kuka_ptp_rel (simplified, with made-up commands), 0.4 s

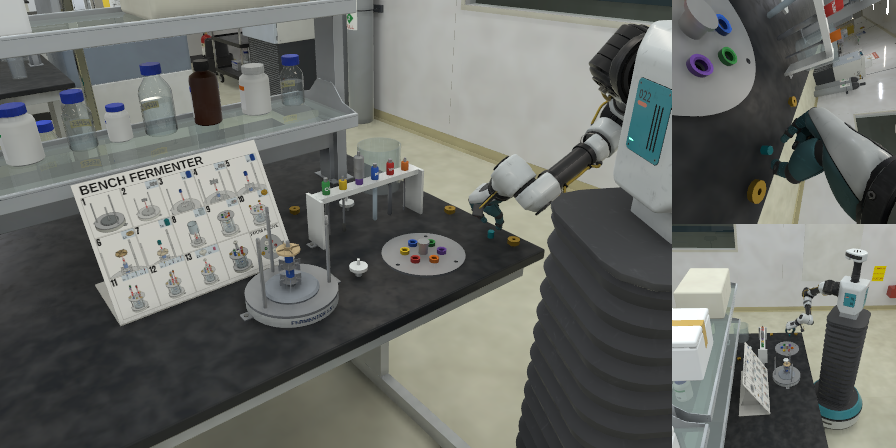R joints -52 45 128 -11 -93 84, 116 -468 45, -39 -23 -89, 51 -86 0, 18, tips 15 24 124, 15 70 126, 7 43 74, -10 40 66, -21 39 59. Torso joints 448. Base. Camera 567 758 710, -5 -88 -46, -100 7 -4

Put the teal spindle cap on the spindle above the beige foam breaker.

PTP_REL {A1 -0.08, A2 -0.08, A3 -0.14, A4 -0.09, A5 0.20, A6 0.03}
GRIP(17.7)
